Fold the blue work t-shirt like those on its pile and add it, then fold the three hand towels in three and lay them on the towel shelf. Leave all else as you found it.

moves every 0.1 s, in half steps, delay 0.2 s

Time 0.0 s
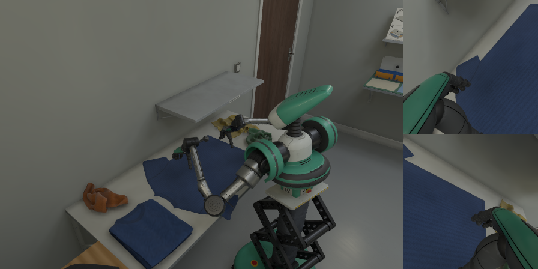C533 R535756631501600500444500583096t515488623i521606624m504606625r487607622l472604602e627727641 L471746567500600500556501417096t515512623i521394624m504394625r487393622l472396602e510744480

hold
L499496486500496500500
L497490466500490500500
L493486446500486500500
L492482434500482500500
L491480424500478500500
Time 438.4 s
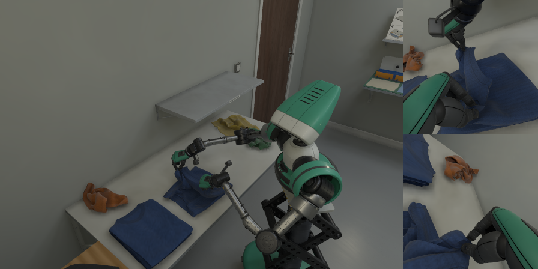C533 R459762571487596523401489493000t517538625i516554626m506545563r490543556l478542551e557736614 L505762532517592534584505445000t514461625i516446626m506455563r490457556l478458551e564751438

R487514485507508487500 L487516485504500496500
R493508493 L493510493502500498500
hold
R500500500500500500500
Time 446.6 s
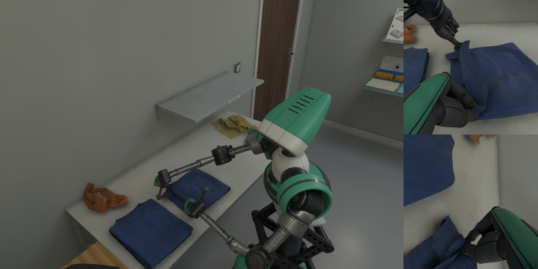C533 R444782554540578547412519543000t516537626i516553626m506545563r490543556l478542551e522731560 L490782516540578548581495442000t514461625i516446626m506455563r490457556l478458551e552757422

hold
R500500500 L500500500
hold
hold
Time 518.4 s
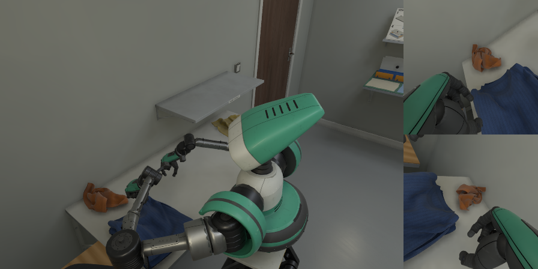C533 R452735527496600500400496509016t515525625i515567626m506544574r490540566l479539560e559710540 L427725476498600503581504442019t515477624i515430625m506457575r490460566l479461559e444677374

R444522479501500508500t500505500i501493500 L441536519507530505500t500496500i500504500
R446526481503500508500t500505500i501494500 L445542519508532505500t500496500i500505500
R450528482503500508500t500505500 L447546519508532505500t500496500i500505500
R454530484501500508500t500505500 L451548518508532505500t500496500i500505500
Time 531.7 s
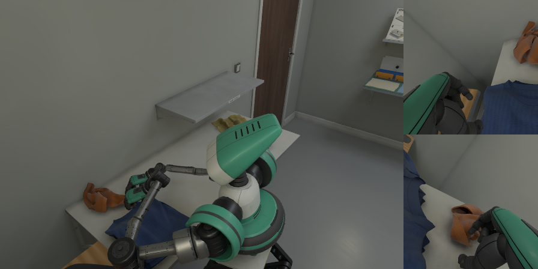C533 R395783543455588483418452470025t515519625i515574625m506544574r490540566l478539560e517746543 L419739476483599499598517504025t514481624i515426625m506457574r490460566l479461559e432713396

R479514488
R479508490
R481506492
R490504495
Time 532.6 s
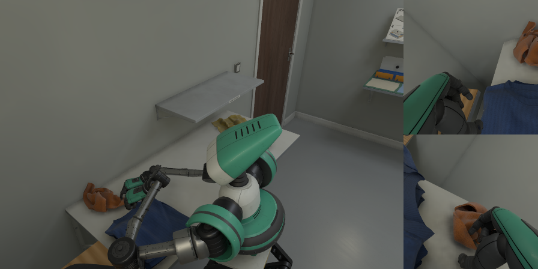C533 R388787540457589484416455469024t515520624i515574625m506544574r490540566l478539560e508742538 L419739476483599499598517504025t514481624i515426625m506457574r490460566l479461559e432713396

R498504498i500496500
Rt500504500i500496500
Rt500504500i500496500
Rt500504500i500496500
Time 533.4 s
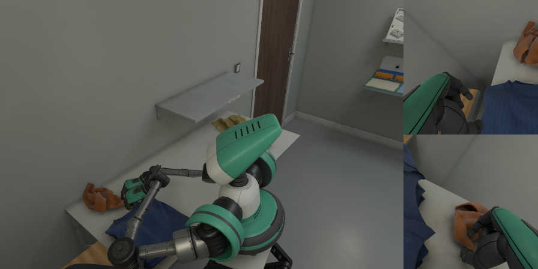C533 R388787540457589484416455469011t515529624i516567625m506544574r490540566l478539560e508742537 L419739476483599499598517504025t514481624i515426625m506457574r490460566l479461559e432713396

Rt500504500i500495500
Rt500504500i500495500
Rt499504500i500495500
Rt499504500i500495500
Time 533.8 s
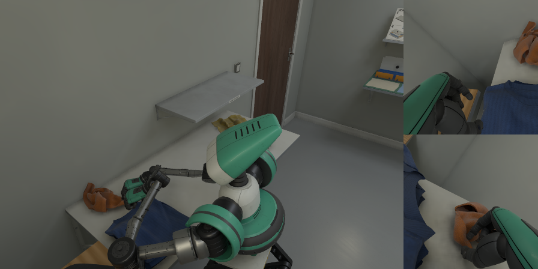C533 R388787540457589484416455469003t516535624i516561626m506544574r490540566l478539560e508742537 L419739476483599499598517504025t514481624i515426625m506457574r490460566l479461559e432713396

Rt500504500i501494500
Rt500505500i501494500
Rt500505500i501494500
Rt500506500i501493499
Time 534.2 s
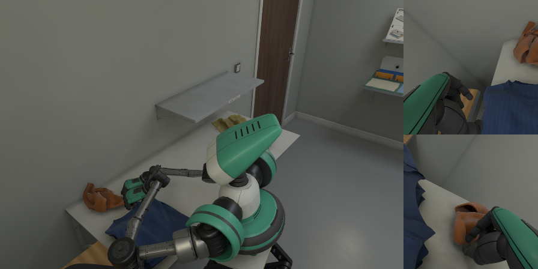C533 R388787540457589484416455469000t515539625i516556626m506544574r490540566l478539560e508742537 L419739476483599499598517504025t514481624i515426625m506457574r490460566l479461559e432713396

Rt500506500i501493498
Rt500506499
Rt501510496i501490497m500500499r500500499l500500499
Rt502520492i503480491m501500497r500500497l501500497
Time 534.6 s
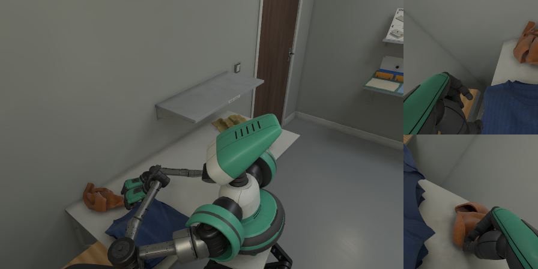C533 R388787540457589484416455469000t514541626i517553626m506544574r490540566l478539560e508742537 L419739476483599499598517504025t514481624i515426625m506457574r490460566l479461559e432713396

Rt503527489i505473487
Rm500500497r500500497l501501497
R500500500m500500497r500500497l501501497
Rm500500497
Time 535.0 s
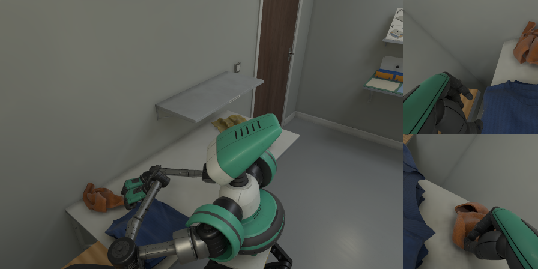C533 R388787540457589484416455469000t512543625i517550625m507544571r490540563l479539557e508742537 L419739476483599499598517504025t514481624i515426625m506457574r490460566l479461559e432713396

R498500498m500500497r500500497l500500498
Rm500500497r500500497l500500498
R498500498m500500497l500500498
R498500500m500500497r500501497l500501498
Rm500500497
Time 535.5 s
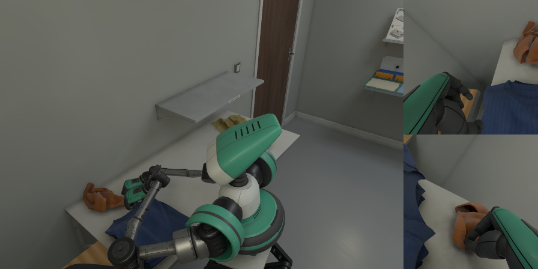C533 R388788540457589484416455469000t511543625i517550625m506544568r490540560l479540554e507742537 L419739476483599499598517504025t514481624i515426625m506457574r490460566l479461559e432713396

R498500500l500501499
Rm500501498r500501499l500501499
R498500498
Rr499502499
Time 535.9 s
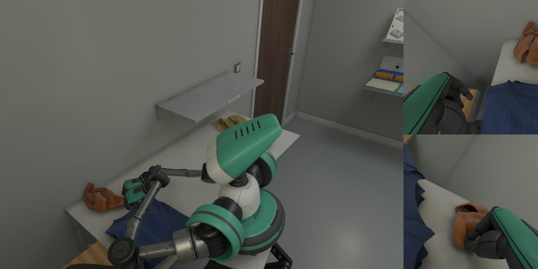C533 R387788540457589484416455469000t511543625i517550625m506544564r490541557l478541552e507741536 L419739476483599499598517504025t514481624i515426625m506457574r490460566l479461559e432713396

hold
Rm500500499
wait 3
R502490504500502502500
R507478507
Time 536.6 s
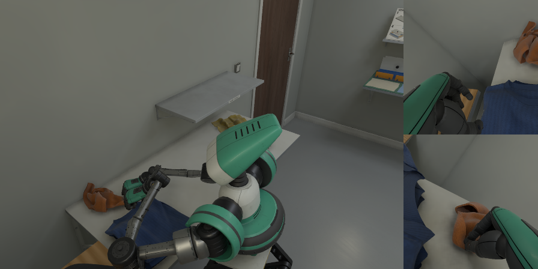C533 R387788540457589484416455469000t511543625i517550625m506545563r490543556l478542551e506741536 L419739476483599499598517504025t514481624i515426625m506457574r490460566l479461559e432713396

R511468509498504504500
R513462509498506504500
R513458511499506506500
R513454511499506506500
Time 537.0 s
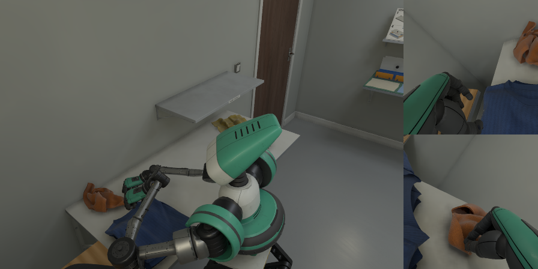C533 R388784541456588485417453471000t511543625i517550625m506545563r490543556l478542551e509743539 L419739476483599499598517504025t514481624i515426625m506457574r490460566l479461559e432713396

R513458511497506506500
R513458509496504504500t504500499i500501500m500499502r500500501l501500501
R511466509498504504500m500499506r500499505l501498504
R509472507500504504500t504509496i501491497m500499507r500498506l501498505
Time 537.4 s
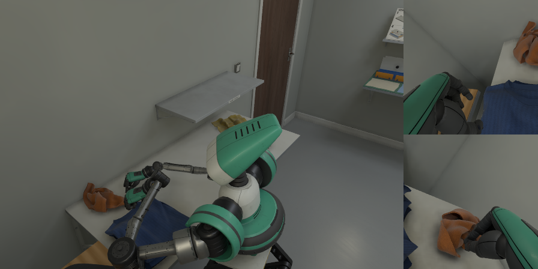C533 R391775543451586486417449475000t511543625i517550625m506545563r490543556l478542551e516745543 L419739476483599499598517504025t514481624i515426625m506457574r490460566l479461559e432713396

R504486504t504518493i503483493m500501500r500500499l500500499e509496511
Rt502509497i501491497m500500497r500501497l500501498
R500498500t502505499i501496499m500500497r500501497
Rr500500501
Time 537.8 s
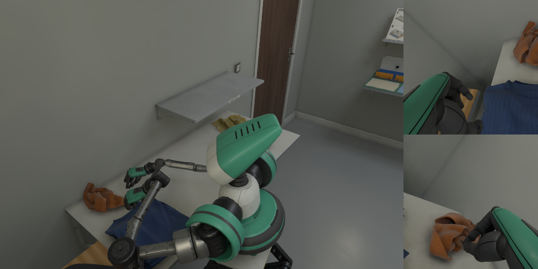C533 R392769545449585487418447478000t512542624i517551625m506545567r490542559l478541553e519744547 L419739476483599499598517504025t514481624i515426625m506457574r490460566l479461559e432712396

Rt502504499m500500502l501499502
Rt502504498i501497499m500500503r500499503
Rm500500504r500499503l500499503
Rt502504498l500500502
Rt502502499i500501500m500500502r500500502l500500502
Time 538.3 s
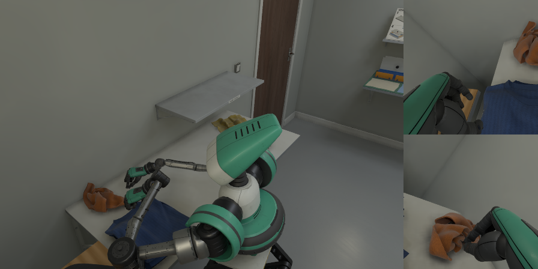C533 R392769545449585486418447478000t513541625i517551626m506544567r490542559l479540554e519744547 L419739476483599499598517504025t514481624i515426625m506457574r490460566l479461559e432712396

Ri500501500m500500502r500500502l501500502
Rm500499503r500499502
Rr500499502
Rl500500501
Rr500500501
hold
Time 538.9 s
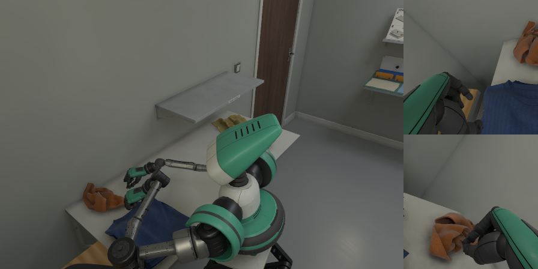C533 R392769545449585486418447477000t513539624i518550625m506543572r490540564l479540558e519744547 L419739476483599499598517504025t514481624i515426625m506457574r490460566l479461559e432712396

hold
hold
hold
hold
hold
hold
hold
hold
hold
Rt501503499
hold
hold
hold
hold
hold
hold
Ri500502500
Rr500500499
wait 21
Ri500503500
Rt501503498
hold
Rt501504498i500502500m500501499l500500499
Rt501505499i501501500
R498500498500500498500t501500500i500506501
R498500498499500494500t501486501i499519503m500500501r500500501l501500501
R496500496501500492500t501476500i499525502m500500503r500500502l500500502
R495502494503500490500t500477500i497530501
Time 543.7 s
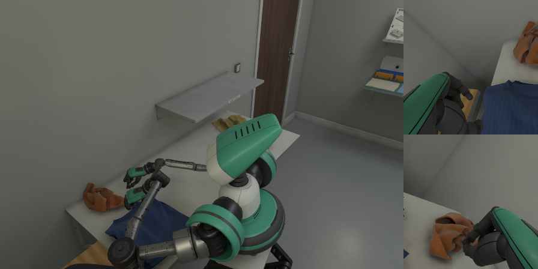C533 R392769544450585486418448477000t513538624i519550625m506544571r490540564l478540557e519744547 L419739476483599499598517504025t514481624i515426625m506457574r490460566l479461559e432712396

R493506495503500490500i498519498
R493510495503500488500t500495500i498507498r500500501l501499501
R493514495503500486500t501500500
R493516495505500486500
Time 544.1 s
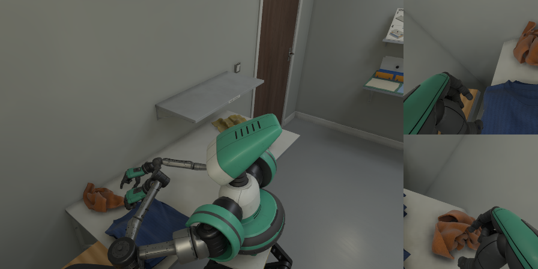C533 R391771543456589488414454477033t514514624i516580627m506544574r490540565l478540559e516742546 L419739476483599499598517504025t514481624i515426625m506457574r490460566l479461559e432712396

R493520493505500486500
R493522493505500486500i500499499
R493524493505500488500t500501500
R493524493503500490500
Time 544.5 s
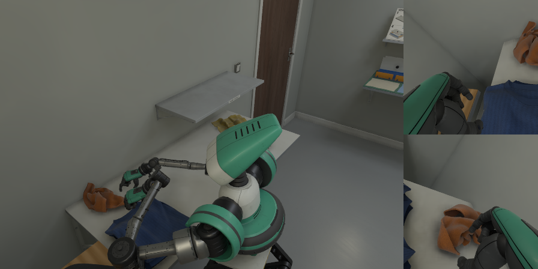C533 R390775542466593490410464475032t515515624i515579626m506544574r490540566l479539560e512739545 L419739476483599499598517504025t514481624i515426625m506457574r490460566l479461559e432712396

R494528497
R494532497
R496536496
R494534497
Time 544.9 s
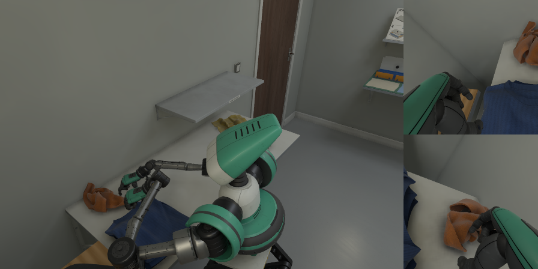C533 R389781541471596492408470475030t515516624i515578625m506544574r490540566l479539560e507737542 L419739476483599499598517504025t514481624i515426625m506457574r490460566l479461559e432712396

R496530496
R496524496
R498516498i499499500
R500510500502500498500
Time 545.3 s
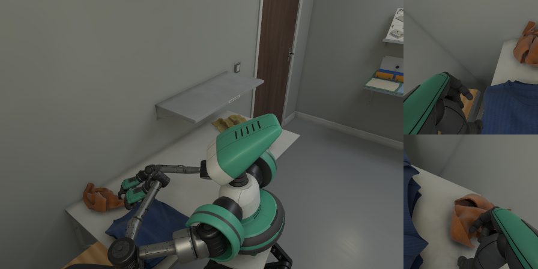C533 R388787541471595492408470475030t515516624i515578625m506544574r490540566l479539560e505738538 L419739476483599499598517504025t514481624i515426625m506457574r490460566l479461559e432712396

hold
R500510500t501500501i500500501
Rt501501501i501499501
Rt500504500i500495500
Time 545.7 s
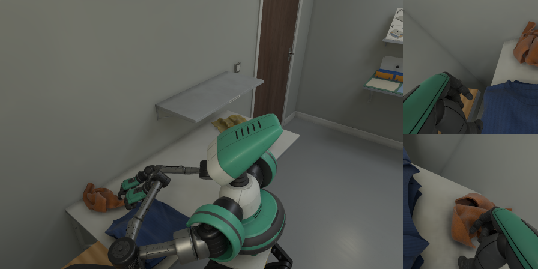C533 R387788541472596493408471475030t515516624i515577625m506544574r490540566l479539560e504737537 L419739476483598499598517504025t514481624i515426625m506457574r490460566l479461559e432712396

R498512500t500505500i500494500
Ri500494500
R498512500t500503501i500494500
Rt500503500i500493499
R500512498498500500500t500503500i500493499
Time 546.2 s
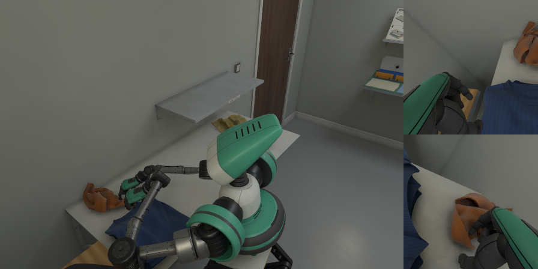C533 R387788541472596493408471475023t515520624i515573626m506544574r490540566l479539560e503737537 L419739476483598499598517504025t514481624i515426625m506457574r490460566l479461559e432712396

R498514498t500504500i500493500
hold
R498514498t500503501i501494500
Rt500503500i501492499
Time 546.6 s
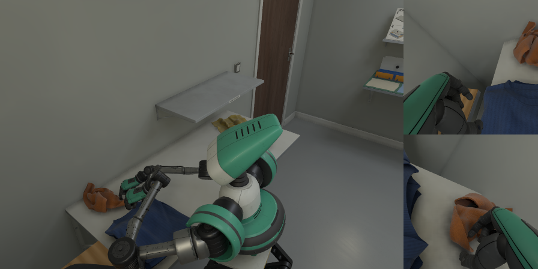C533 R386788541472596492408471475015t515525624i515567626m506544574r490540566l479539560e502736536 L420739476483598499598517504025t514481624i515426625m506457574r490460566l479461559e432712396

R500514498t500503500i501492499
R500514498t500503500
R498514498t500502501i501495500
Rt500501501i500495500
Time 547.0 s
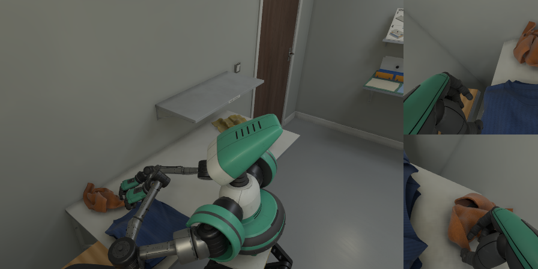C533 R386789540472596492408470475007t515530624i515560625m506544574r490540566l479539560e502736535 L420739476483598499598517504025t514481624i515426625m506457574r490460566l479461559e432712396

R498514498t500502501i501495500
Rt500503501i501494500
Rt500503500i501494499
Rt500504500i501493498
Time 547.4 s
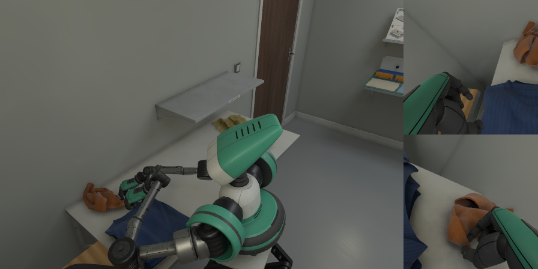C533 R385789540471596492408470475001t515534624i516556626m506544574r490540566l479539560e501735534 L420739476483598499598517504025t514481624i515426625m506457574r490460566l479461559e432712396

Rt499505500i500497499
hold
R502514500t500507498i502489497m500500499r500500499l500500499
Rt502517493i504478491m500500497r500500497l500500497
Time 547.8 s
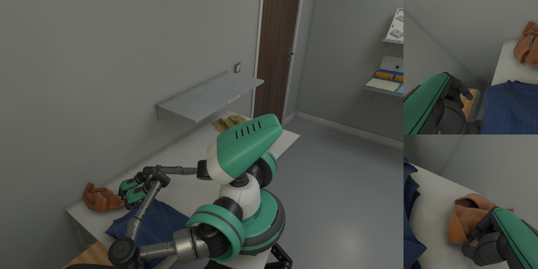C533 R385789540471595492408470475000t515537625i516555626m506544574r490540566l479539560e501735534 L420739476483598499598517504025t514481624i515426625m506457574r490460566l479461559e432712396

R500514500t503526488i506469485l501500497
Rm500500497r500500497
Rm500500497r500500497l501501497
R502512500m500500497
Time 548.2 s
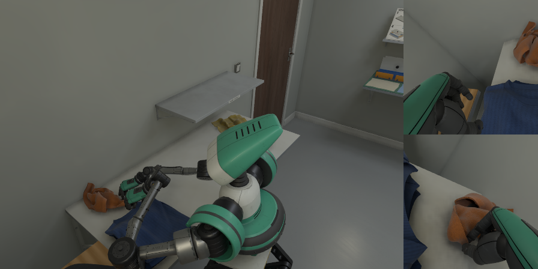C533 R385789540471595492408470475000t516539624i516553626m506544572r490540564l479539558e500735534 L420739476483598499598517504025t514481624i515426625m506457574r490460566l479461559e432712396

R502502502500500500500m500500497r500500497l500500498
R505486506500502502500m500500497r500500497l500500498
R505468510499504506500m500500497l500500498
R507452513499504508500m500500497r500501498l500501498
R511442515497504510500m500500497r500501498l500501498
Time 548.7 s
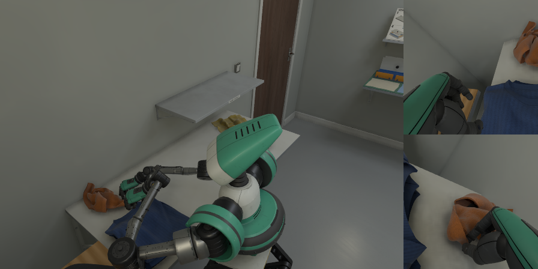C533 R385788540471595492408470475000t516539624i516553626m506544567r490540560l479539554e502736535 L419739476483599499598517504025t514481624i515426625m506457574r490460566l479461559e432713396

R516440519497506512500
R518440522497508512500m500501498r499501499l500501499e542508540
R522442524497510512500e544506540
R525442528497510514500r499501499l500501499
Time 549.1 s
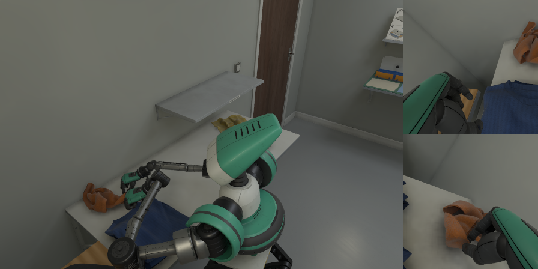C533 R387777544464593492410463479000t516539624i516553626m506544564r491541557l479540552e509739542 L419739476483599499598517504025t514481624i515426625m506457574r490460566l479461559e432712396

R529446530497510514500r500502499
R531452531499510512500
R531458529499508510500
R527466528499508510500
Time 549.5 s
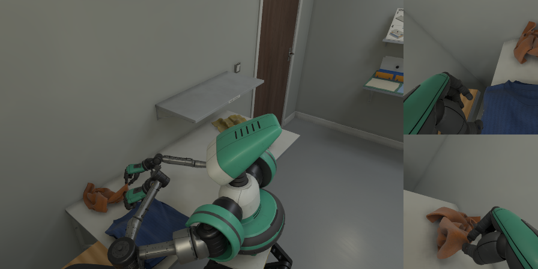C533 R393764550453588493413453487000t516539624i516553626m506545563r490542556l478542551e521741551 L419739476483599499598517504025t514481624i515426625m506457574r490460566l479461559e432713396

R522474522499506508500
R515484513498504504500
R507492505
hold
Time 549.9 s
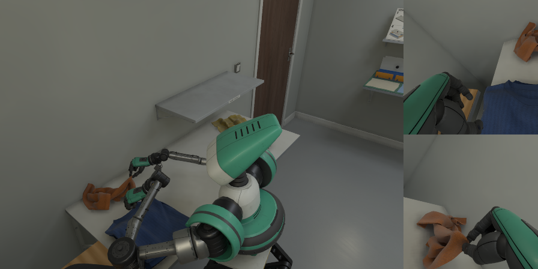C533 R398758555448585495415448492000t516539624i516553626m506545563r490543556l478542551e526742554 L419739476483599499598517504025t514481624i515426625m506457574r490460566l479461559e432713396

hold
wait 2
R500498500
R502488504500502504500
R507476507501504506500
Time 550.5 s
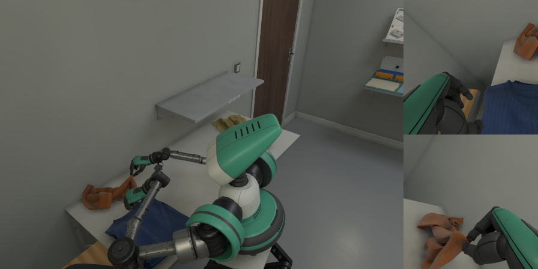C533 R398757556447585495415447493000t516539624i516553626m506545563r490543556l478542551e527742554 L419739476483599499598517504025t514481624i515426625m506457574r490460566l479461559e432713396

R509466511501506508500
R509460515501506510500
R511456515501508510500
R513452515499508512500
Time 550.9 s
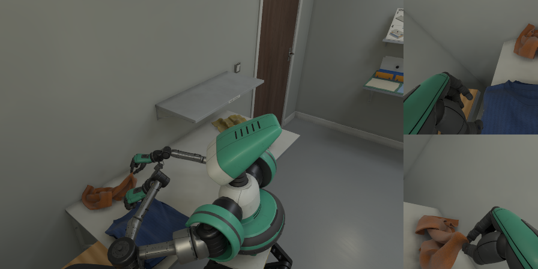C533 R399752557444583497417444494000t516539624i516553626m506545563r490543556l478542551e529742555 L419739476483599499598517504025t514481624i515426625m506457574r490460566l479461559e432713396

R514448517499510512500
R514444519501510514500
R516442519501510514500
R518438520501512514500
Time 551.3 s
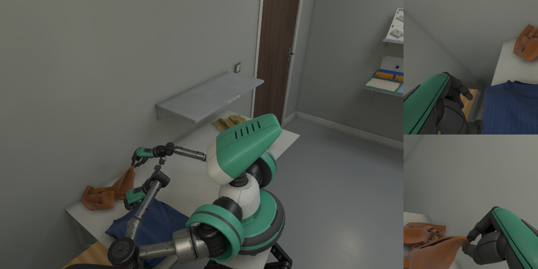C533 R401743561437578500422437499000t516539624i516553626m506545563r490543556l478542551e532742556 L419739476483599499598517504025t514481624i515426625m506457574r490460566l479461559e432713396

R518434520501512516500
R520432520501512516500
R520432520500512518500
R520428522500514518500
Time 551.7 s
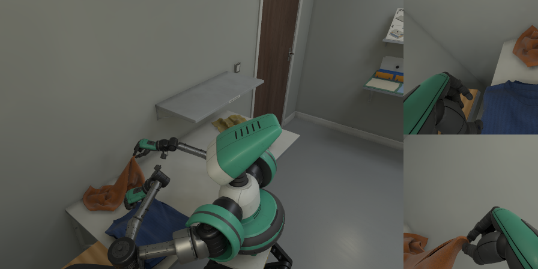C533 R405729565430571506429430505000t516539624i516553626m506545563r490543556l478542551e534743557 L419739476483599499598517504025t514481624i515426625m506457574r490460566l479461559e432713396

R522428522502514518500
R524426522504512518500
R524424520506512518500
R524422520505514516500
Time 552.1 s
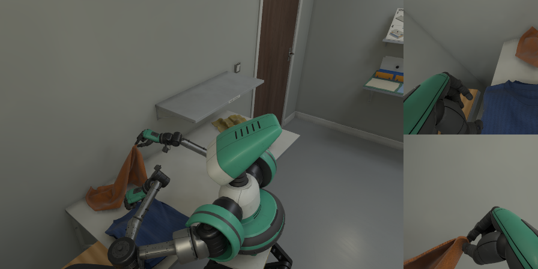C533 R409715570422562513439421511000t516539624i517553626m506545563r490543556l478542551e535744556 L419739476483599499598517504025t514481624i515426625m506457574r490460566l479461559e432713396

R526422520505514516500
R530422521506514518500
R530422519506512518500
R530424517506512518500
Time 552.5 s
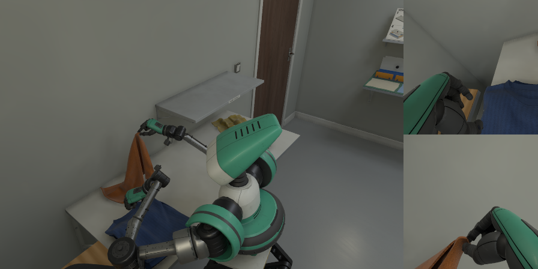C533 R415696575417550524451414513000t516539624i517553626m506545563r490543556l478542551e534745555 L419739476483599499598517504025t514481624i515426625m506457574r490460566l479461559e432713396

R531426515505514516500
R531428515505514516500
R531428515505512516500
R531430515505512516500
